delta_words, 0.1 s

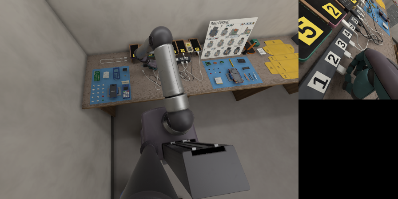R 36 778 613, 0 100 -1, 99 0 13, 0, tips 17 39 107, 19 52 109, 6 44 74, -10 40 66, -22 39 60. Base. Camera 793, 0 93 36, 100 0 0

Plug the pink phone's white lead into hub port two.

R left 1 up 2 away 9 tipaway 0 open 1t501505497i501494496m500500499r500500499l500500499 B500500500
